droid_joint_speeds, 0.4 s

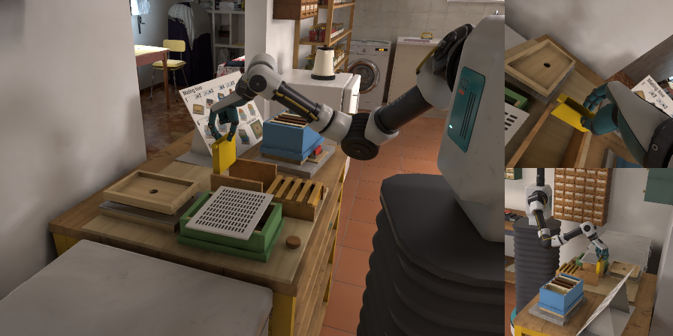R joints 25 37 100 29 -86 16, 524 -441 193, 0 0 -100, 98 -21 0, 17, tips 15 32 124, 24 64 125, 7 64 125, -9 40 59, -21 39 53. Torso joints 434. Base. Camera 304 577 572, 12 -90 -42, -99 -14 1

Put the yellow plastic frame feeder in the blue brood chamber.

[0.29, -0.05, -0.19, -0.33, -0.27, 0.33, 0.98, -0.003, -0.003, 0.000, 0.000, 0.000, 0.000, 0.000, 0.000, 0.000, 0.000, 0.002, -0.003, -0.001, 0.003, -0.004, 0.000, 0.000, 0.000, 0.000]
